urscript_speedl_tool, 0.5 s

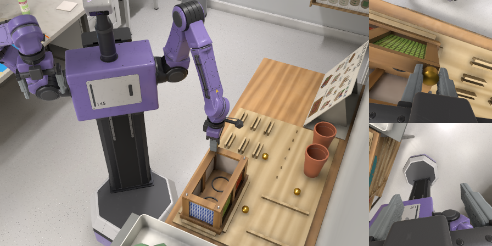R -433 854 974, 0 100 0, -98 0 -21, 94. L 101 1282 1126, 0 100 0, 33 0 95, 26. Base. Camera 1454, -1 72 70, 100 1 0

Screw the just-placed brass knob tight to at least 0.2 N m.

speedl(in_tool([0.000, 0.000, 0.000, 0.00, 0.00, 0.00]), a=5) # right
rq_move(0) # right
speedl(in_tool([0.001, 0.000, -0.001, 0.00, 0.00, -1.97]), a=5) # left
rq_move(136) # left
set_base([0.000, 0.000, 0.000])
